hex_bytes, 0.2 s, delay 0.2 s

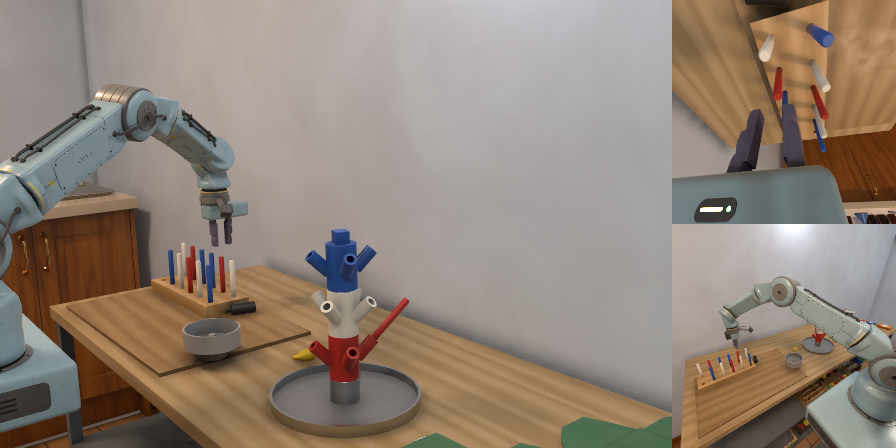R -287 357 1632, 0 100 -1, -79 0 -61, 23. Base. Camera 521, 0 20 98, 100 3 0

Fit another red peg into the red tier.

7FC801808800800800ACC800800800
